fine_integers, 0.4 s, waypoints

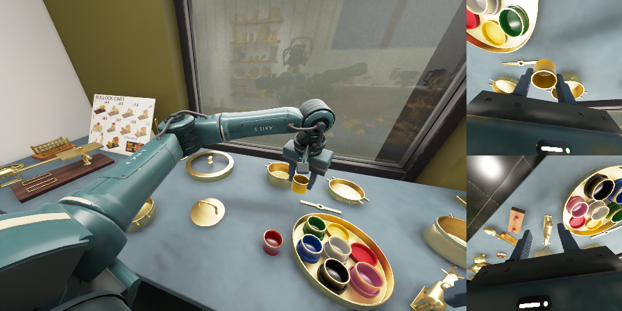R 326 -218 135, 21 -6 -98, 26 97 0, 52. L 523 40 112, 20 -4 -98, 22 98 0, 45. Base. Camera 108 43 417, 75 41 -51, 48 -88 0
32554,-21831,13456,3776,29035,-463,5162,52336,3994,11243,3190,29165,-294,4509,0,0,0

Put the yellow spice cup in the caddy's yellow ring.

32579,-21813,13463,3772,29028,-478,5162,47746,-7759,8856,5091,28941,-480,3565,-5,4,2
